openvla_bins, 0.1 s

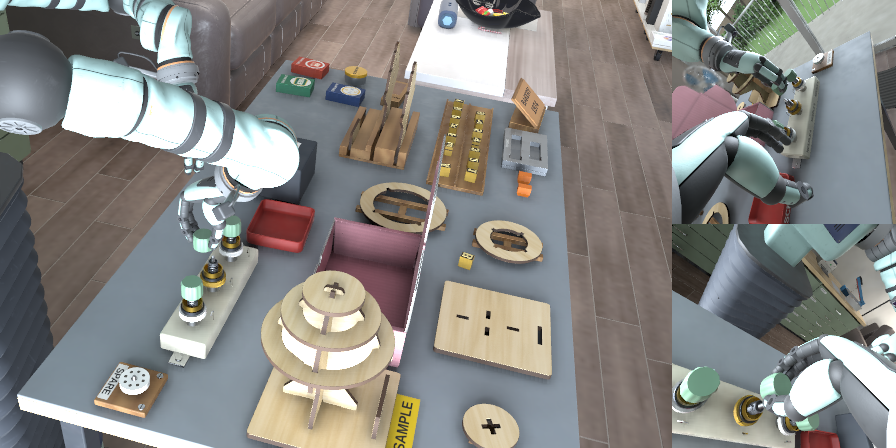R -187 19 973, -10 81 58, -81 -40 42, 21, tips 12 23 104, 21 56 106, 5 58 105. L -242 -106 1103, -10 80 58, -52 -54 66, 48, tips 13 -9 104, 20 -70 105, 5 -70 105. Camera 732, 10 -81 -58

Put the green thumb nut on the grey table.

117 131 120 126 142 139 21 128 129 127 128 128 128 128 128 128 134 137 116 128 128 128 158 128 129 128 128 127 128 128 128 128
